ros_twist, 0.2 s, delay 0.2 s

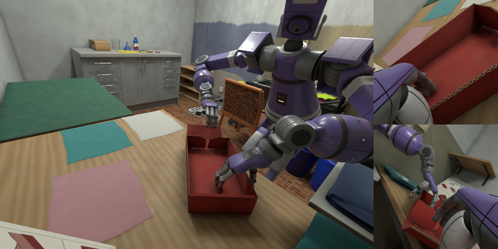R 424 -82 50, 33 48 -81, 46 67 58, 55, tips 16 12 125, 21 82 125, 4 82 125, -12 82 121. L 567 185 19, -2 1 -100, -83 56 3, 85, tips 15 3 124, 21 -97 125, 4 -97 125, -13 -97 122. Base. Camera 936 391 406, -54 -70 -46, -81 58 8

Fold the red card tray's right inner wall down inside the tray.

right_twist: {linear: {x: 0.020, y: 0.032, z: -0.013}, angular: {x: 0.00, y: 0.00, z: 0.00}}
right_gripper: {position: 0.055}
right_thumb: {thumb_x: 0.000, thumb_y: 0.000, thumb_z: 0.000}
right_index: {index_x: 0.000, index_y: 0.000, index_z: 0.000}
right_middle: {middle_x: 0.000, middle_y: 0.000, middle_z: 0.000}
right_ring: {ring_x: 0.000, ring_y: 0.000, ring_z: 0.000}
left_twist: {linear: {x: 0.000, y: 0.000, z: 0.000}, angular: {x: 0.00, y: 0.00, z: 0.00}}
left_gripper: {position: 0.086}
left_thumb: {thumb_x: 0.000, thumb_y: 0.000, thumb_z: 0.000}
left_index: {index_x: 0.000, index_y: 0.000, index_z: 0.000}
left_middle: {middle_x: 0.000, middle_y: 0.000, middle_z: 0.000}
left_ring: {ring_x: 0.000, ring_y: 0.000, ring_z: 0.000}
cmd_vel: {linear: {x: 0.000, y: 0.000}, angular: {z: 0.00}}
